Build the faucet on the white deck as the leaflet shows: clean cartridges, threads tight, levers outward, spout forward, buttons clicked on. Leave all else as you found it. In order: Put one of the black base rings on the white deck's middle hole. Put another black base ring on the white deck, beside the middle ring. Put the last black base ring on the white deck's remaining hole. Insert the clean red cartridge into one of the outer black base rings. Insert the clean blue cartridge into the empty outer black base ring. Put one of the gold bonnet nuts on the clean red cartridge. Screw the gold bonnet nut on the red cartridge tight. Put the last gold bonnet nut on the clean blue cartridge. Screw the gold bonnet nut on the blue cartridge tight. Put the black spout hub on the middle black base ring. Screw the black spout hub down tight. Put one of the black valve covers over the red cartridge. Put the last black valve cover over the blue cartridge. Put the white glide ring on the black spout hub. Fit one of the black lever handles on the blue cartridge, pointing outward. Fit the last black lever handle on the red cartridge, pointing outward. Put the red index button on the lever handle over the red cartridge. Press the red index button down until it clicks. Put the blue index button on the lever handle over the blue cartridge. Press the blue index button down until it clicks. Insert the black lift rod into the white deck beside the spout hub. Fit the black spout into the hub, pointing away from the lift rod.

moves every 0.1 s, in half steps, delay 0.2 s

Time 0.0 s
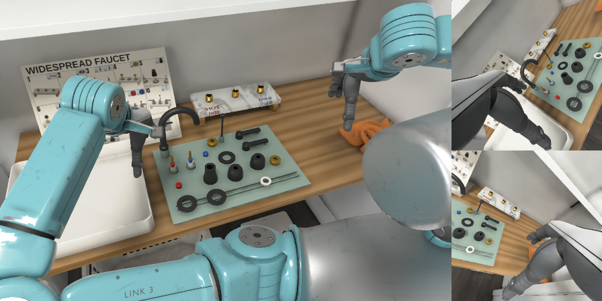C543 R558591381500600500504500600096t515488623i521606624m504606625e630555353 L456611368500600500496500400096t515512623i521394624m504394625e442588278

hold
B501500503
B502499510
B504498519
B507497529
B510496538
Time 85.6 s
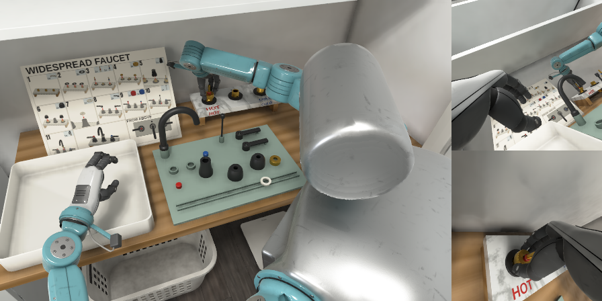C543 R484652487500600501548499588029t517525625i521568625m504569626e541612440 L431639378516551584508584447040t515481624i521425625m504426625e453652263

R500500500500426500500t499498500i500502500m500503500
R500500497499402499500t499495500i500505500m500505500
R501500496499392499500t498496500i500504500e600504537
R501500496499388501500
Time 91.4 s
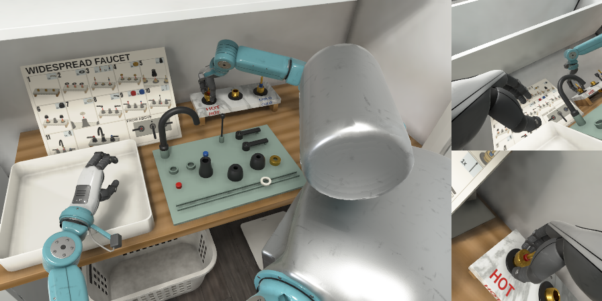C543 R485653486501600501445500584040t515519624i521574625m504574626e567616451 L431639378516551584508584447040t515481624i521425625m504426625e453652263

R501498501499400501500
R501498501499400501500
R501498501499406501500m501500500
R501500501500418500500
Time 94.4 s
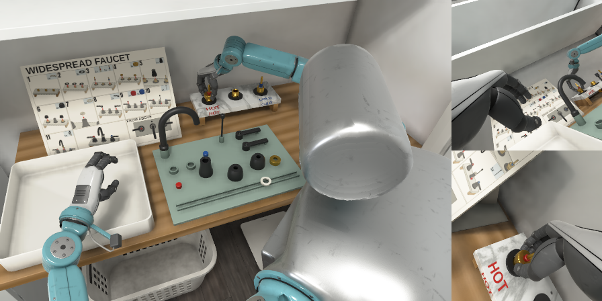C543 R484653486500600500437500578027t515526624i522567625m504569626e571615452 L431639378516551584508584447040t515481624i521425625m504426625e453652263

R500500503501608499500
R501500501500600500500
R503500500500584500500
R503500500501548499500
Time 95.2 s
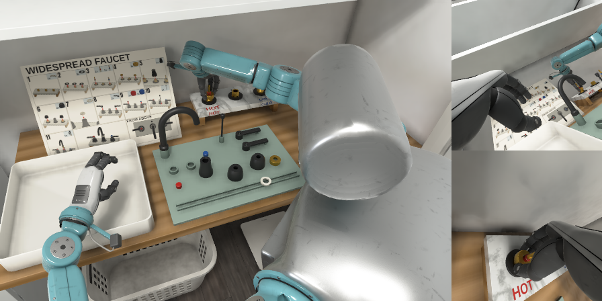C543 R484653487500600501548499588027t516526624i522567625m504568626e541614440 L431639378516552584508584447040t515481624i521425625m504426625e453652263

Rt500504499i500497499m500498499
R501500499499494499500t500499500i500501500m500501500
R501500499499482499500t500499500i500501500m500501500
R500502497499464501500t500499500i500502500m500502500e542500526
R500502497499432501500t499498500i500502500m500503500
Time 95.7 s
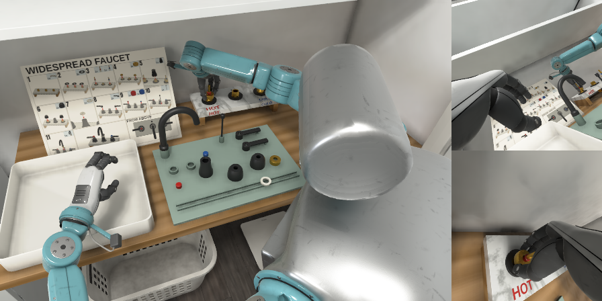C543 R485652487500600501547499588029t516524624i522568625m504569626e541614440 L431639378516552584508584447040t515481624i521425625m504426625e453652263

R501500499500404500500t499495500i500505500m500505500
R501500499499392499500i499505500
R500500497497390500500i499503500
R501500496499388501500e583502520
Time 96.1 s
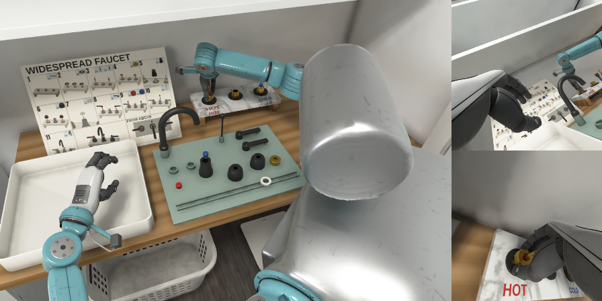C543 R485653487500600500504500600036t516522624i522571625m504573626e555615447 L431639378516551584508584447040t515481624i521425625m504426625e453652263

R503498497499390501500m500500499
R503496500499394501500
R501498501499398501500
R501500501500400503500
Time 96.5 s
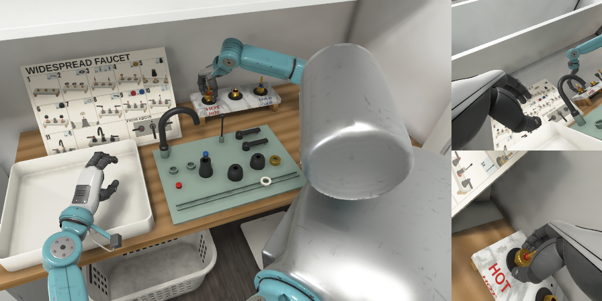C543 R485653486501600500432501573041t515519624i521574625m504575626e572616452 L431638378516551584508584447040t515481624i521425625m504426625e453652263

R501500501500400503500
R501500501500410500500
R501498501500424500500
R500498500500436500500
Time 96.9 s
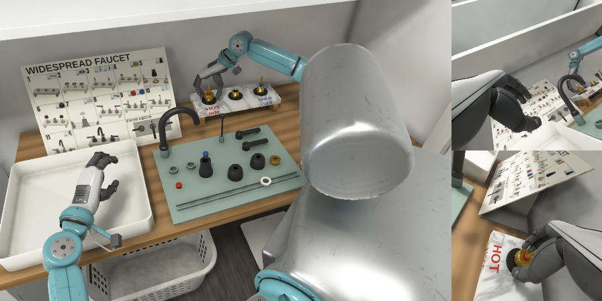C543 R486653486501600500400501509041t515519624i521574625m504575625e570617451 L431639378516552584508584447040t515481624i521425625m504426625e453652263

R500500500501460501500
hold
R503502503501498499500
hold
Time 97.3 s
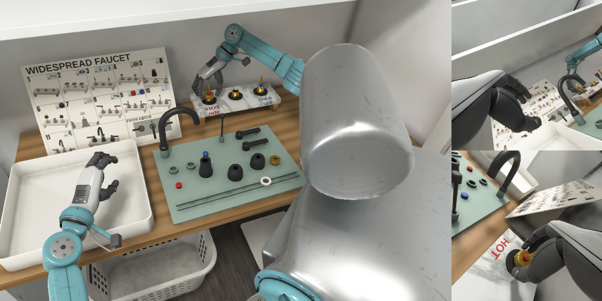C543 R485652486500600500407499464041t515519624i521574625m504575625e555613448 L431639377516552584508584447040t515481624i521425625m504426625e453652263

R500500500
R500500500500500500500
hold
R500500500
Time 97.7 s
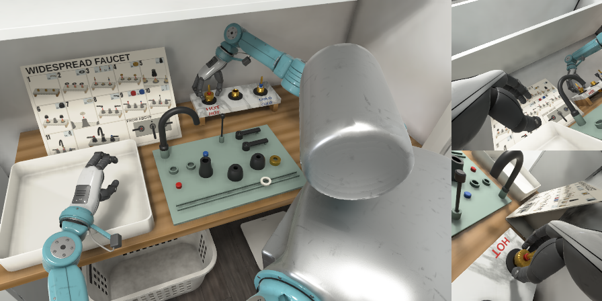C543 R486653486500600500407500463041t515519624i521574625m504575625e554613447 L431639378516551584508584447040t515481624i521425625m504426625e453652263

Rt500502500i500498500m500498500
Rt500505500i500495500m500496500
Ri500495500m500496500
Rt500504500i500495500m500496500
Rt500504500i500495500m500496500
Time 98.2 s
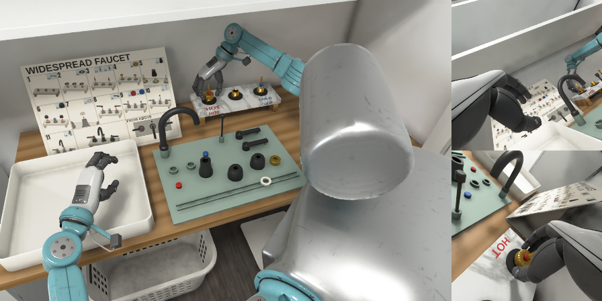C543 R486653486500600500407500463037t515521624i521572625m504573625e554613447 L431639378516551584508584447040t515481624i521425625m504426625e453652263

Rt500504500i499500500m500501500
Rt500502500i500497500m500499500
Rt500510498i500492498m500496499
Rt501517495i500486496m500493498
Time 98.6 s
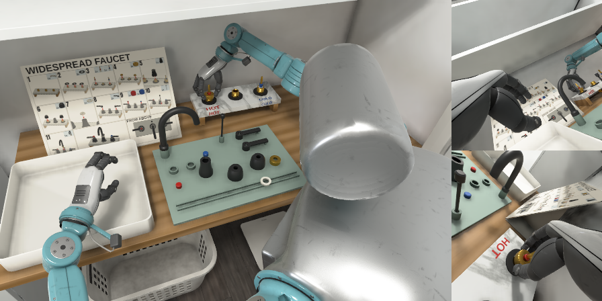C543 R486653486500600500407500463031t516525625i521570626m504571625e554613447 L431639378516551584508584447040t515481624i521425625m504426625e453652263

Rt501521493i499484495m500492497
R501500501500502500500t501521493i499484495m501491497
R500500503500518500500
R499500501501538499500t501520494
R500498503501564499500t501521494m500492498e580518523
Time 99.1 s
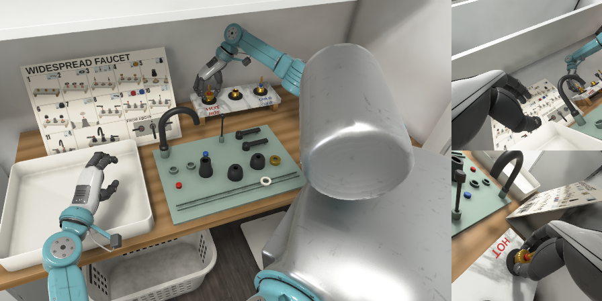C543 R486653486500600500406500465026t516527624i522567625m504569625e555613447 L431639377516551584508584447040t515481624i521425625m504426625e453652263

R499500501500586500500
R500500500500598503500
R500500500500600503500
R500500503500600500500
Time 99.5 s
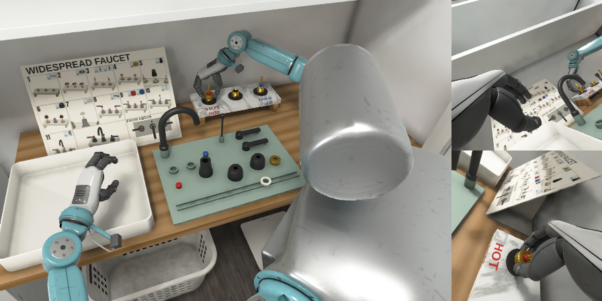C543 R485653486501600500401501514026t516526624i522566625m504569625e569616451 L431639377516551584508584447040t515481624i521425625m504426625e453652263

R500500503500604500500e483488500
R500500503500608500500
R500500503500610500500
R501500504501612499500
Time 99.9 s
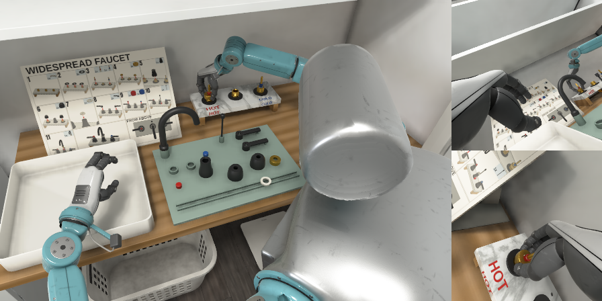C543 R484653486500600500435500576026t515527624i522566625m504569625e572616452 L431639378516551584508584447040t515481624i521425625m504426625e453652263

R501500504501610499500
R503500503501604499500e400488463
R503500503501596499500
R503498500501572499500
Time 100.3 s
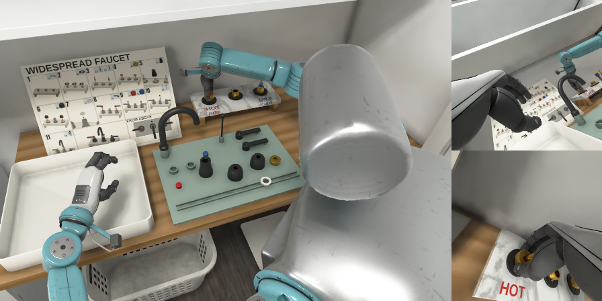C543 R484653487500600500508500600026t515526624i522566625m504569625e556615448 L431639378516552584508584447040t515481624i521425625m504426625e453652263

R504498499501536499500
hold
hold
hold
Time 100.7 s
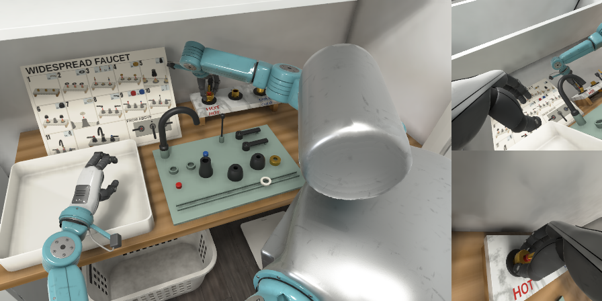C543 R484653487500600500548500588026t516526624i522566625m504568625e541613441 L431639378516552584508584447040t515481624i521425625m504426625e453652263

Rt500511497i499493498m500496499
R501500499500494500500t499500500i500499500m500499500
R501500499499482501500t500499500i500501500m500501500
R501500499497466500500t500499500i500501500m500502500
R501500499499436499500t500499500i500502500m500502500
